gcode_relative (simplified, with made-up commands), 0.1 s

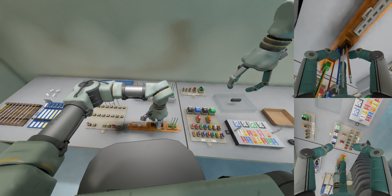R 395 -426 288, 0 0 -100, -93 36 0, 58, tips 0 -37 146, 32 19 147, -32 18 147. L 380 -92 50, -1 -1 -100, 52 85 -1, 22, tips 0 20 132, 15 -8 132, -17 -10 133. Base. Camera 100 -9 569, 67 -6 -74, -9 -100 0

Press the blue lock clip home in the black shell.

T1 G91 G1 X0.4 Y-0.1 Z-0.2
T2 G91 G1 X1.0 Y0.4 Z10.4 A0.0 B0.0 C0.0 S29.4
T2 M100 (index) 0.6 -1.0 -0.4
